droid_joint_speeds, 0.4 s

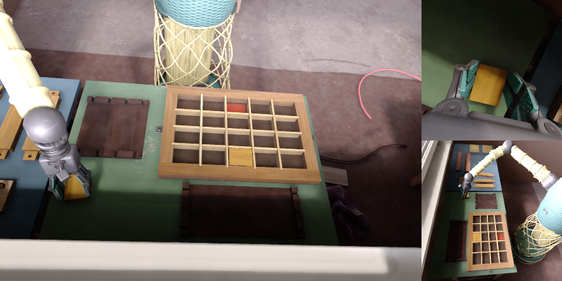R joints 119 57 38 90 97 47 29, 842 -518 44, 32 -1 -95, -3 -100 0, 63. Torso joints 651. Camera 1185 -270 836, -48 19 -86, 21 97 10

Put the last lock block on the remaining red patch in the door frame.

[0.11, 0.02, 0.02, 0.06, 0.03, 0.10, -0.04, 0.51, 0.000]
